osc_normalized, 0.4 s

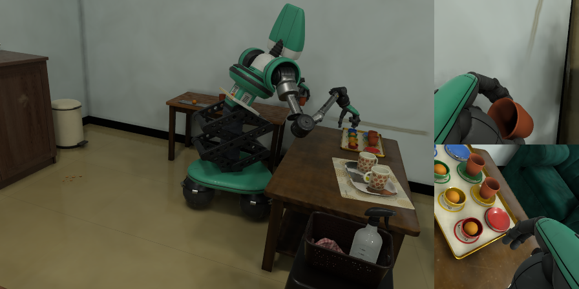R 548 -298 631, 0 0 -100, 99 -10 0, 67, tips 15 5 125, 24 88 125, 7 88 125, -10 40 66, -21 39 59. L 660 385 597, 0 1 -100, -100 -7 0, 49, tips 16 -15 124, 24 -79 125, 6 -79 125, -10 -42 57, -22 -41 52. Base. Camera -691 -1787 1183, 28 88 -38, 96 -28 8

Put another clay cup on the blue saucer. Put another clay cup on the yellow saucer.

[0.000, 0.000, 0.000, 0.000, 0.000, 0.000, -0.40, 0.000, 0.000, 0.000, 0.000, 0.000, 0.000, 0.000, 0.000, 0.000, 0.000, 0.000, 0.000, 0.000, 0.000, 0.000, 0.000, 0.000, 0.000, 0.000, 0.000, 0.000, 0.29, -0.010, -0.004, -0.001, 0.000, 0.000, 0.000, 0.000, 0.000, 0.000, 0.000, 0.000, 0.000, 0.000, 0.000, 0.000, 0.078, -0.002, -0.224]
